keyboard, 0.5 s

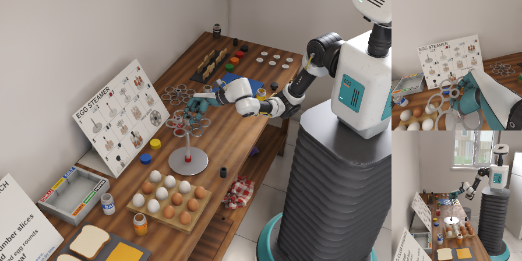R -38 1044 1229, -57 70 -44, -61 0 80, 10, tips 14 30 124, 15 66 125, 7 45 63, -10 42 56, -22 42 51. Base. Camera 1268, -1 67 74, 100 1 0

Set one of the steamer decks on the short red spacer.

> a5 f17 s5 q1 x10
